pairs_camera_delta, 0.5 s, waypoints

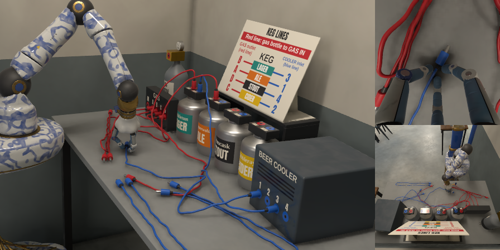R -226 79 1837, -7 78 62, 100 4 7, 21, tips 0 -19 147, 16 9 146, -16 9 146. Base. Camera 1478, 6 -94 -33

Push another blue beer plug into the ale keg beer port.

position x=-1 y=+9 z=+3 rotation rx=+0.0 ry=+0.1 rz=-0.1 grip=+2 thumb thumb_x=+0 thumb_y=-1 thumb_z=-1 index index_x=+0 index_y=+0 index_z=+0 middle middle_x=-2 middle_y=+1 middle_z=+1 | base forward=+0 left=+0 turn_left=+0.0
